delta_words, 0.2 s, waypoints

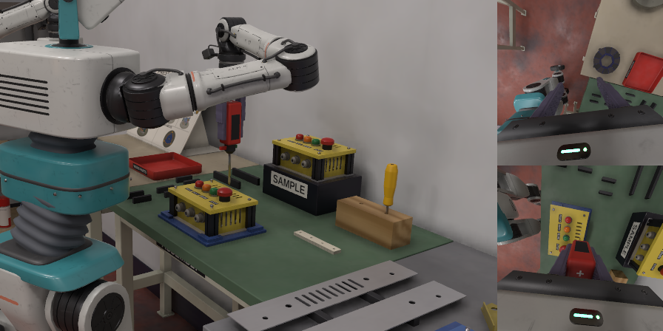R -35 363 1568, 1 100 -1, 78 0 62, 42. L -509 318 1756, 0 100 0, 50 0 87, 84. Base. Camera 598, 1 27 96, 100 -3 0

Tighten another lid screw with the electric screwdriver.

R left 27 up 1 away 37 tipaway 1 cw 1 close 10 L right 0 tipaway 0 B500500500
